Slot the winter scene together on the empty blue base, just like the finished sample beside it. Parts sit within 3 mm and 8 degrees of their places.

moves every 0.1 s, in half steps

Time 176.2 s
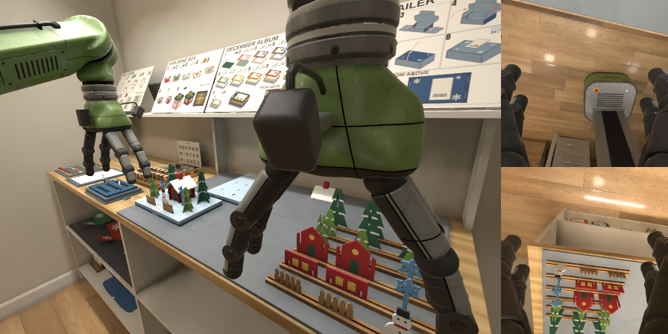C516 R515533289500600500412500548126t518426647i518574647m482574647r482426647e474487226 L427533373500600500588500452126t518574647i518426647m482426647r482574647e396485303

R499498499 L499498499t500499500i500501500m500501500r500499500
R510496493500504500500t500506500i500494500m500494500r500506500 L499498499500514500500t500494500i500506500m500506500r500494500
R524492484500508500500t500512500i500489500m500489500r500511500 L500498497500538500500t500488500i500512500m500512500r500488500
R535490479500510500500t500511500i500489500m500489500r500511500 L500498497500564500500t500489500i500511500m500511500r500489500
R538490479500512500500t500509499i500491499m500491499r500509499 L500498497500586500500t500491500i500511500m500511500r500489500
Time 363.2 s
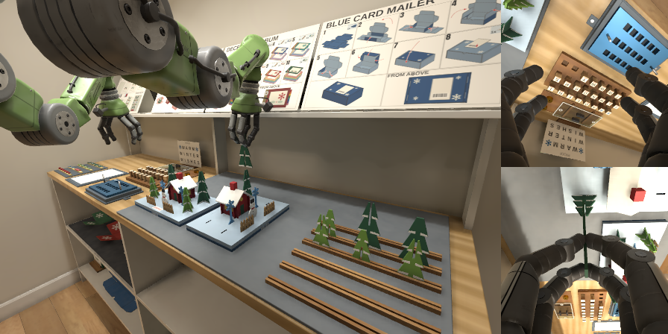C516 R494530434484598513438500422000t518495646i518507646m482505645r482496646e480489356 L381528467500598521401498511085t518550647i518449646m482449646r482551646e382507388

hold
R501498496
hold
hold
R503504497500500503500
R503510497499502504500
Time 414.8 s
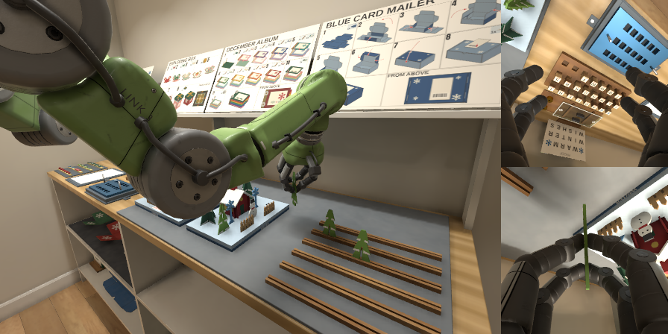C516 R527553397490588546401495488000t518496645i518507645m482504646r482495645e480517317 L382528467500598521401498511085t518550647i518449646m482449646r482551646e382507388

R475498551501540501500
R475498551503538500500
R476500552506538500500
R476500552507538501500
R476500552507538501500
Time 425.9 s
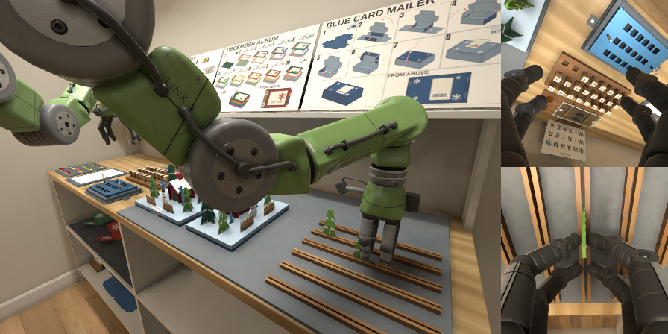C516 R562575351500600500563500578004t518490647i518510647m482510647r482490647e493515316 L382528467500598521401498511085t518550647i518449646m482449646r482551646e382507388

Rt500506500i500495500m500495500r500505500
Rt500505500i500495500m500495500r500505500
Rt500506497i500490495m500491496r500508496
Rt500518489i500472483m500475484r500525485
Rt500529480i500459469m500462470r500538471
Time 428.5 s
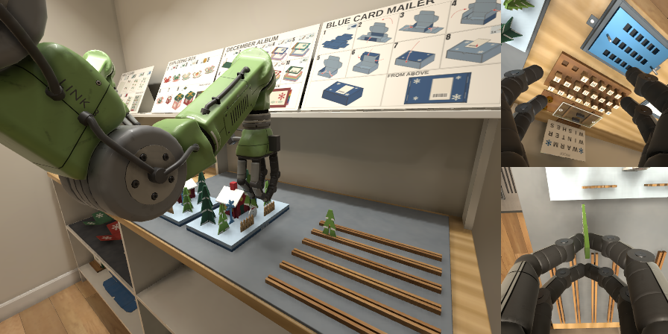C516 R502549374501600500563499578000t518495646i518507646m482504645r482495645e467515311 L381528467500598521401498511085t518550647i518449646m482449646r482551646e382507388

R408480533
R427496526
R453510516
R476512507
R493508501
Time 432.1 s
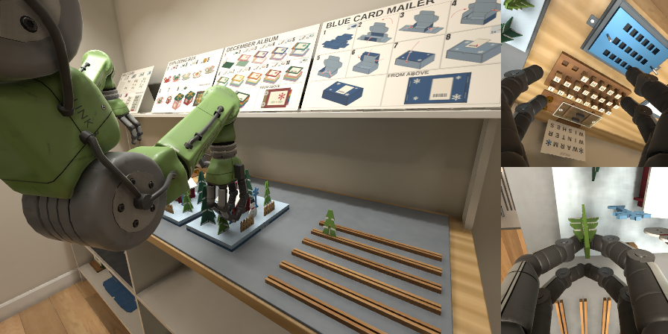C516 R486567380501600503563497578000t518495646i518507646m482504645r482495645e462522307 L381528467500598521401498511085t518550647i518449646m482449646r482551646e382507388

R500530497
R500518497t500523486i500464475m500467477r500533477
Rt500508496i500486494m500488494r500512494
Rt500499500i500500501m500501500r500500501
Rt500499500i500501500r500499500
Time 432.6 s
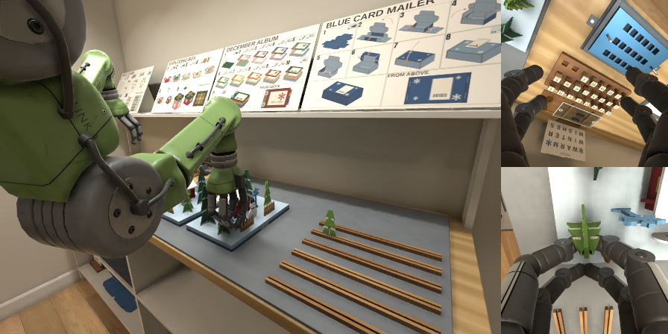C516 R486571380501600504563496578000t518493646i518508647m482506646r482494646e462523306 L381528467500598521401498511085t518550647i518449646m482449646r482551646e382507388

Rt500499500i500502500m500501500r500499500
Rt500498499i500502499m500501499r500498499
Rt500495500i500505500m500505500r500495500
Rt500494500m500506500r500495500
Rr500495501
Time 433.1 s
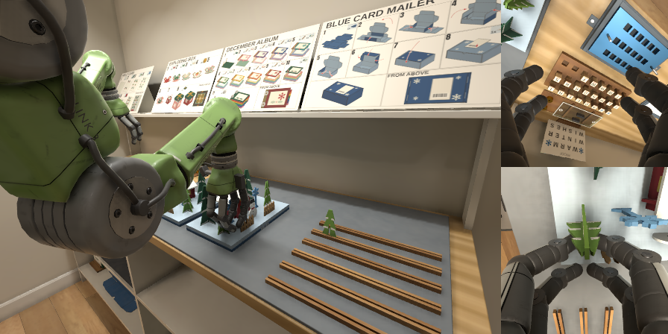C516 R486571380501600504563496578009t518488646i518513647m482511646r482489646e462523306 L381528467500598521401498511085t518550647i518449646m482449646r482551646e382507388

Rm500503501
R500496497m500502501
R501478499r500499500
R501458499r500499500
R499448499t500500501
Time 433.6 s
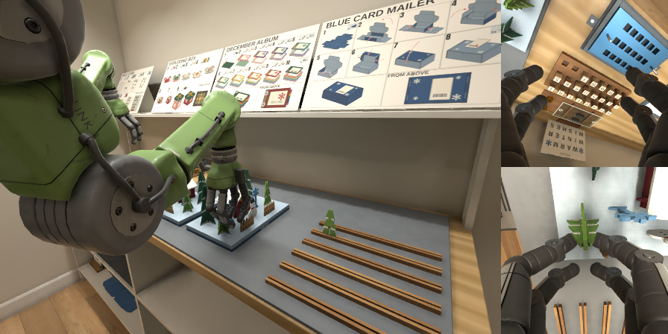C516 R486568380501600504563496578012t518486646i518514647m482514647r482486646e462522306 L381528467500598521401498511085t518550647i518449646m482449646r482551646e382507388

R500446497
R507448496
R520454494
R552468490
R585484483497500500500
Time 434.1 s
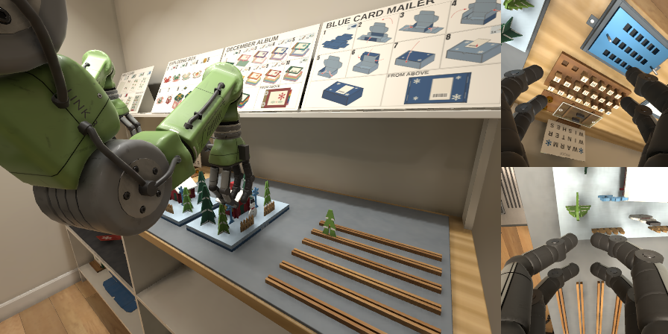C516 R491554379501600504563496578012t518486647i518514647m482514647r482486647e464519310 L381528467500598521401498511085t518550647i518449646m482449646r482551646e382507388

R603494479
R606498479497500500500
R606498479
R606500479499498499500
R607502477499498499500
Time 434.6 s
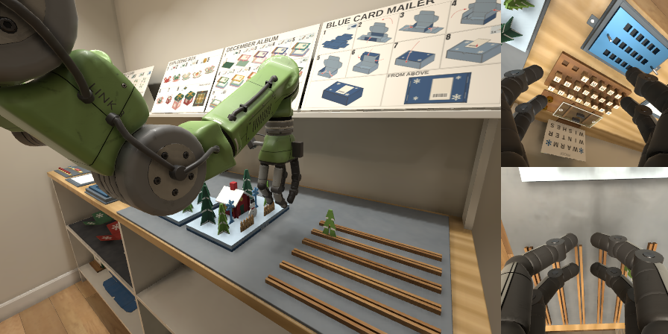C516 R519554374500600502562498578012t518486647i518514647m482514647r482486647e473516316 L382528467500598521401498511085t518550647i518449646m482449646r482551646e382507388

R607502477
R606504479499500499500
R602508480497500500500
R585508483
R561508487
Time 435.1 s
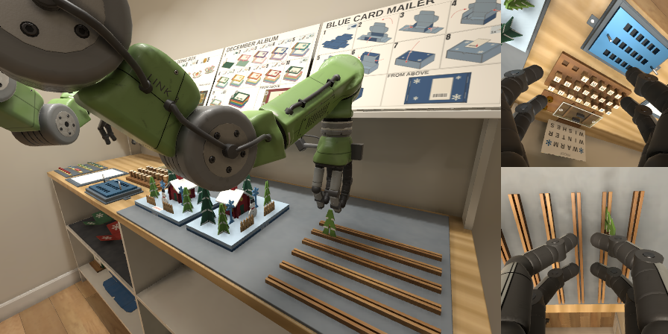C516 R546556369499600500562501578012t518486647i518514647m482514647r482486647e489512322 L382528467500598521401498511085t518550647i518449646m482449646r482551646e382507388

R531504491
hold
R499498499
hold
R501500501
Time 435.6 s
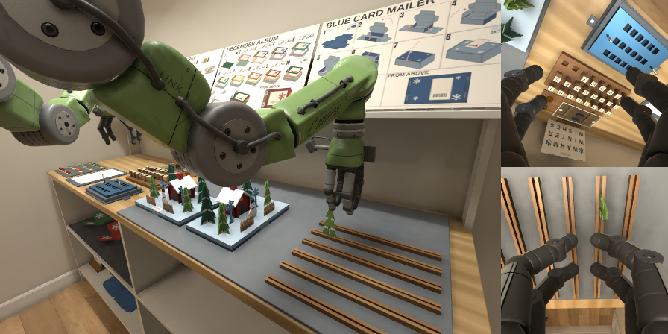C516 R550556369500600500562500578012t518486647i518514647m482514647r482486647e491511323 L381528467500598521401498511085t518550647i518449646m482449646r482551646e382507388

R507504516
R513512527
R513524527
R509536520
R504544510
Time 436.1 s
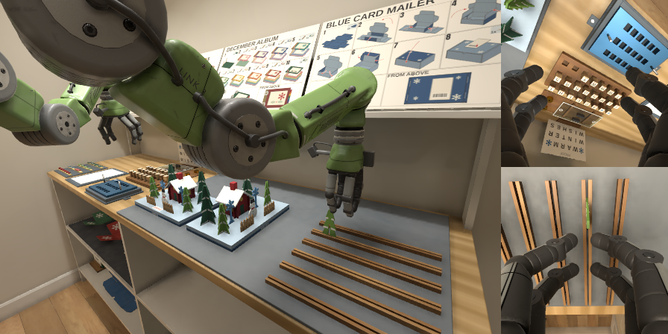C516 R553562374500600500562501578012t518486647i518514647m482514647r482486647e494510326 L382528467500598521401498511085t518550647i518449646m482449646r482551646e382507388

R500548503
R497548497
R499544496
R500534497
R499522499
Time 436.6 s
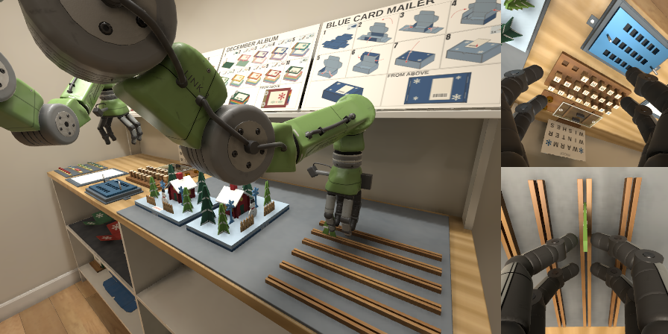C516 R553574375500600500562500578012t518486647i518514647m482514647r482486647e493512326 L382528467500598521401498511085t518550647i518449646m482449646r482551646e382507388

hold
R497502497
hold
Rt500504500i500496500m500497500r500503500
Rt500506500i500494500m500495500r500505500
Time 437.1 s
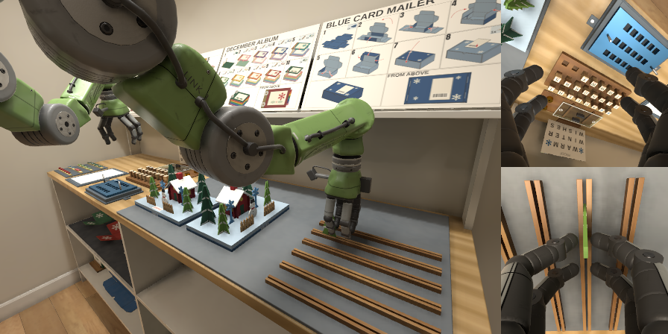C516 R553575375500600500562500578011t518487647i518514647m482514647r482486647e493512326 L382528467500598521401498511085t518550647i518449646m482449646r482551646e382507388

Rt500506500i500494500m500495500r500505500
Rt500506500i500494500m500495500r500505500
Rt500505500i500494500m500495500r500505500
Rt500501499i500499499m500495500r500505500
Rt500513493i500480490m500484492r500516492
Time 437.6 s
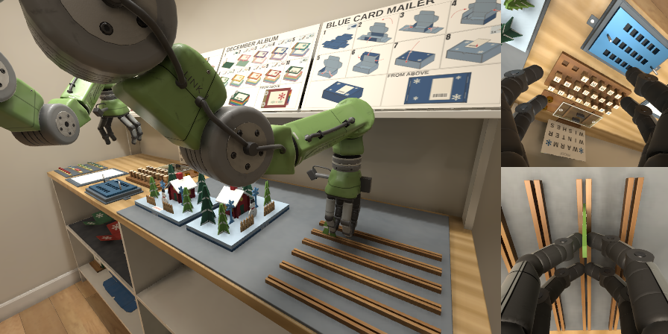C516 R553575375500600500562500578000t518493648i518509648m482507647r482493647e493512326 L382528467500598521401498511085t518550647i518449646m482449646r482551646e382507388

R500494497t500525484i500464476m500468478r500532478
R500486500t500533477i500455463m500458465r500541465
R496470504m500460466r500540467
R489456511
R470450533499500499500m500460467
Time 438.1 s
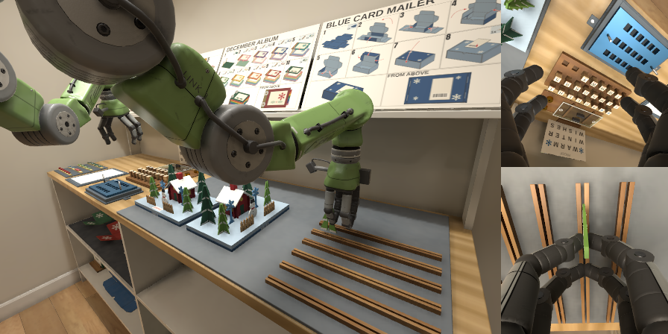C516 R552569376500600500562500578000t518495646i518507647m482504645r482495645e493512326 L382528467500598521401498511085t518550647i518449646m482449646r482551646e382507388

R453452555
R444454571
R441458576
R439460575
R438460574
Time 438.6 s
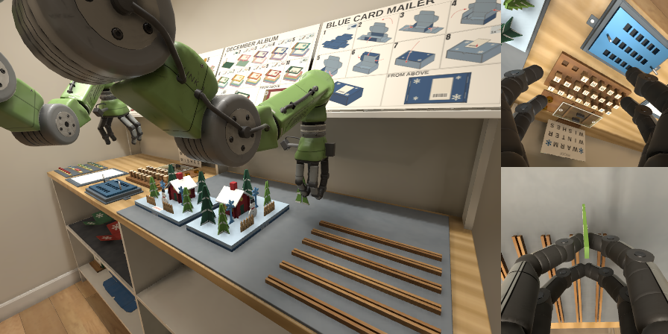C516 R539559392501600499562500578000t518495646i518507647m482504645r482495645e489508335 L381528467500598521401498511085t518550647i518449646m482449646r482551646e382507388

R441458574
R439460572
R439462572
R441468571
R453486555
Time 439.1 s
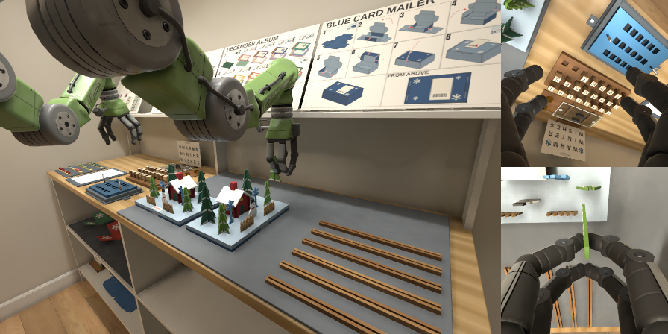C516 R521548414501600499562500578000t518495646i518507647m482504645r482495645e486501348 L381528467500598521401498511085t518550647i518449646m482449646r482551646e382507388

R470502535
R487510516
R497506503
hold
hold
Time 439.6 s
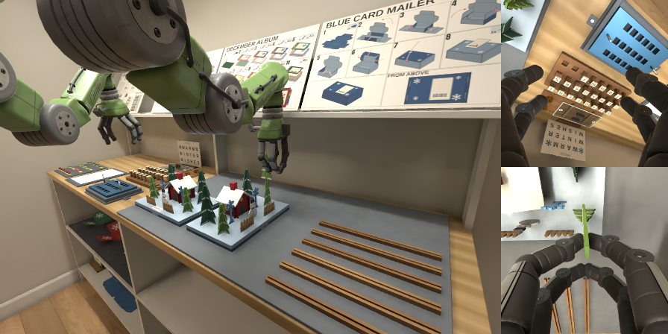C516 R517549420501600499562500578000t518495646i518507647m482504645r482495645e485500351 L381528467500598521401498511085t518550647i518449646m482449646r482551646e382507388

hold
hold
R500506494506502500500
R500512494508502500500
R500512494
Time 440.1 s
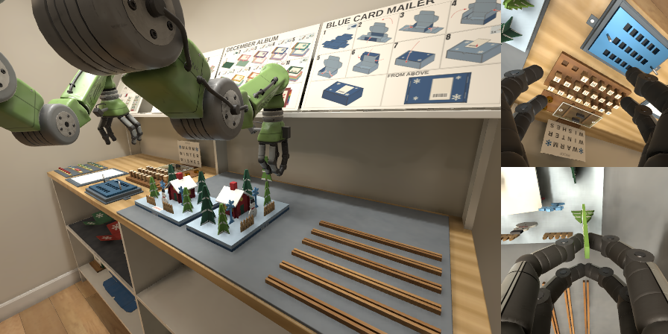C516 R517551419501600503563497578000t518495646i518507647m482504645r482495645e484502349 L381528467500598521401498511085t518550647i518449646m482449646r482551646e382507388

R501510496503500500500
R500510497
R500508497
R500504497
hold
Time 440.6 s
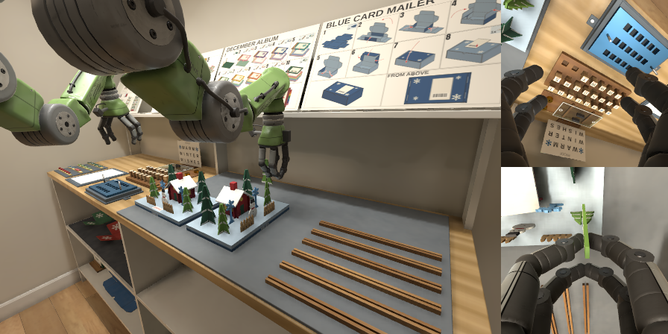C516 R517553419501600504563497578000t518495646i518507647m482504645r482495645e484503348 L381528467500598521401498511085t518550647i518449646m482449646r482551646e382507388

hold
hold
R500518497
R500538497
R500542497
R500532497
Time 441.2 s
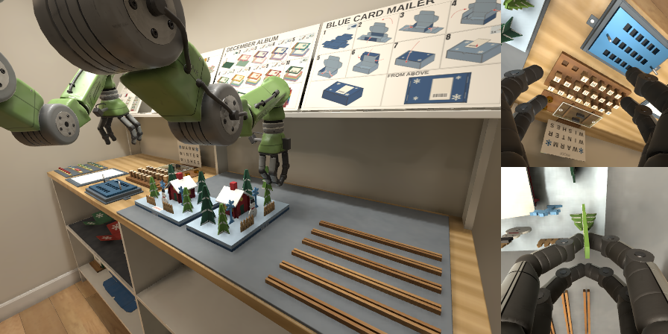C516 R517560419501600503563497578000t518495646i518507647m482504645r482495645e484504348 L381528467500598521401498511085t518550647i518449646m482449646r482551646e382507388

R500530497
R500530497
R499536496
R500536497
R500530497
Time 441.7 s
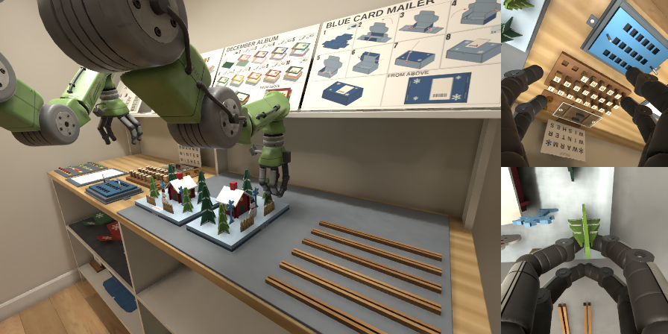C516 R517569419501600503563497578000t518495646i518507647m482504645r482495645e483505347 L381528467500598521401498511085t518550647i518449646m482449646r482551646e382507388

R500516497t500524485i500463474m500468477r500532477
R500506497t500509496i500486494m500488494r500512494
Rt500499500i500500501m500500501r500500501
Rt500499500i500501500m500501500r500499500
Rt500499499i500501499m500501499r500499499
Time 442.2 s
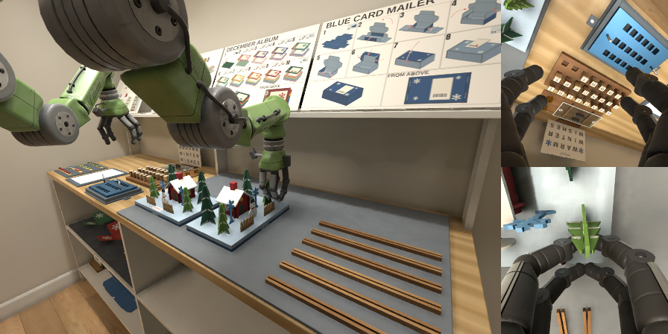C516 R517571419501600504563496578000t518493646i518509648m482507647r482493646e483506347 L381528467500598521401498511085t518550647i518449646m482449646r482551646e382507388

Rt500498499i500502499m500501499r500499499
R500500497t500495500i500505500m500505500r500495500
Rt500493501i500506500m500506501r500494501
Rt500495501i500504500
Rm500503500
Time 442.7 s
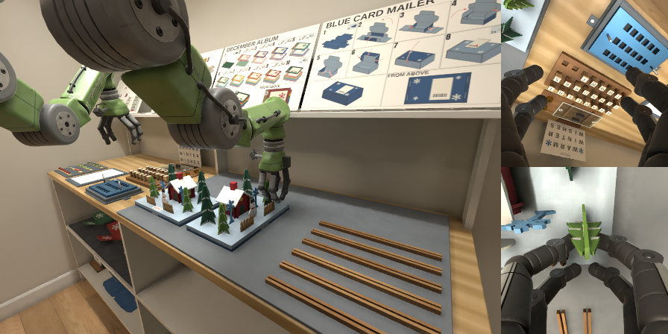C516 R517572419501600504563497578013t518486647i518515647m482512647r482488646e483506347 L381528467500598521401498511085t518550647i518449646m482449646r482551646e382507388

R500494497m500502500r500498500
R500478497
R500460497r500499500
R500450497i500499500
R500446497t500497500i500502500m500503500r500497500
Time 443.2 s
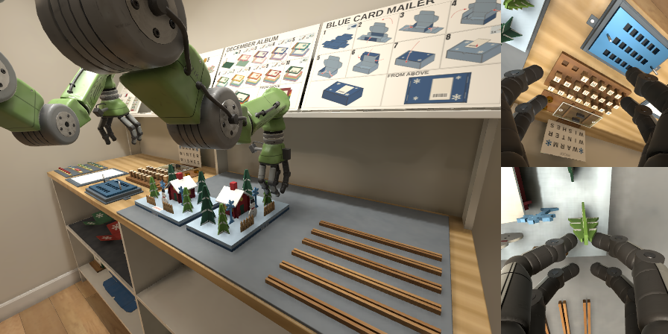C516 R517565419501600504563496578013t518485647i518515647m482514647r482486646e483505347 L381528467500598521401498511085t518550647i518449646m482449646r482551646e382507388

R501446496t500492500i500508500m500509500r500491500
R504450487499498501500t500487500i500513500m500514500r500486500
R518458459499490501500t500485500i500516500m500516500r500484500
R534466432497482500500
R542476412497480500500
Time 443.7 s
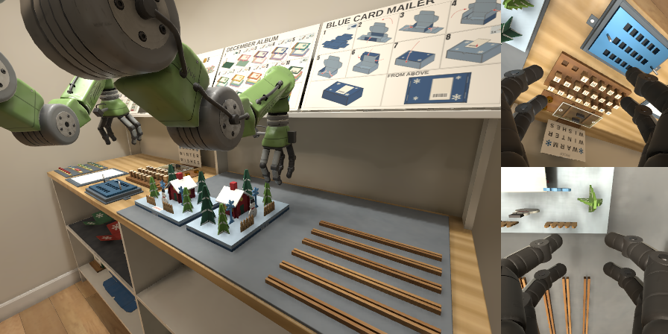C516 R521552412501600504557497582046t518468647i518531647m482531647r482469646e484506343 L381528467500598521401498511085t518550647i518449646m482449646r482551646e382507388

R546480405497478500500
R548484404497478500500
R546484405497478500500
R545484407497478500500
R546484405496478499500
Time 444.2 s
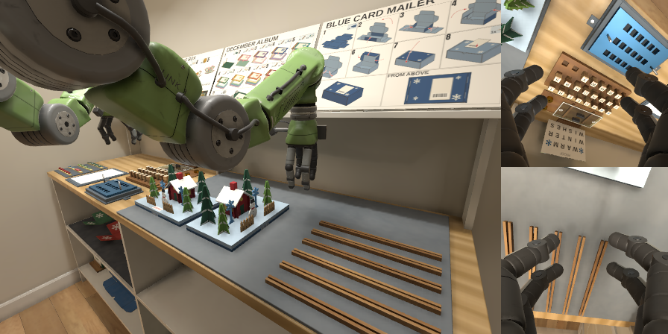C516 R533547388500600503540497592050t518467647i518533647m482533647r482467646e486509329 L382528467500598521401498511085t518550647i518449646m482449646r482551646e382507388

R546486405494478500500
R546488405496478501500
R548490404497478500500
R544494408497480500500
R535498425497484500500
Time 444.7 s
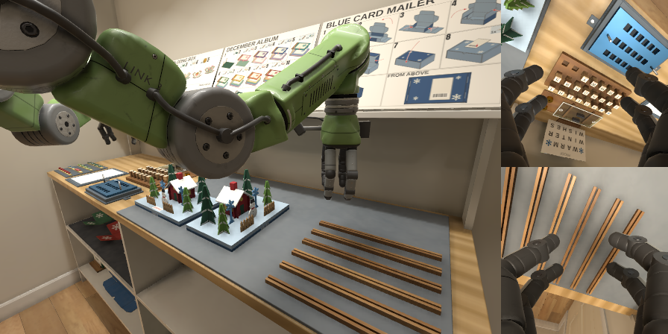C516 R546544363500600502521498598050t518467647i518533647m482533647r482467646e487507319 L382528467500598521401498511085t518550647i518449646m482449646r482551646e382507388

R525498443497488500500
R514498469497492500500
hold
hold
hold
